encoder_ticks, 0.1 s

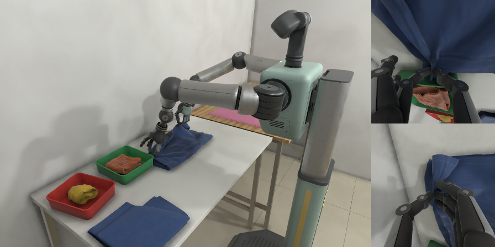R joints 98 16 -124 71 -50 -2 -32, 728 -136 86, 39 0 -92, -92 0 -39, 0, tips 0 -8 144, 23 15 148, 0 10 146, -23 12 148. L joints 96 22 -123 80 -63 -11 132, 656 219 51, 29 22 -93, -92 34 -21, 0, tips 0 7 146, 23 -78 145, 0 -10 148, -23 -78 145. Torso joints 748. Base. Camera -181 1097 764, 52 -75 -41, -82 -57 0
3162,2232,640,2853,1484,2023,1685,0,0,-8,144,23,15,148,0,10,146,-23,12,148,3137,2294,646,2963,1336,1918,3546,0,0,7,146,23,-78,145,0,-10,148,-23,-78,145,748,0,0,2048

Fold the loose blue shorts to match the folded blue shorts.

3133,2208,632,2793,1507,2027,1663,0,0,-5,143,23,15,148,0,2,143,-23,11,148,3130,2284,643,2946,1338,1914,3543,0,0,-20,129,23,-78,145,0,30,121,-23,-78,145,748,0,0,2048
